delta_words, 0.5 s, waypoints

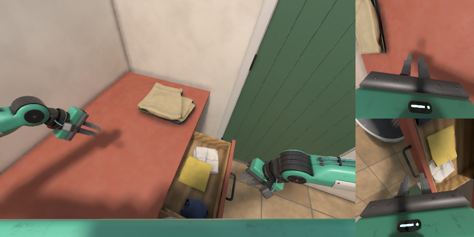R 275 592 199, -29 95 14, -78 -32 55, 25. L -339 470 353, 39 87 31, -55 49 -68, 17. Base. Head 0 48. Camera 1443, 0 75 67, 100 0 0

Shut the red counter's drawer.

R right 8 down 27 near 14 tipaway 4 ccw 12 tipleft 2 B500500500 E500500
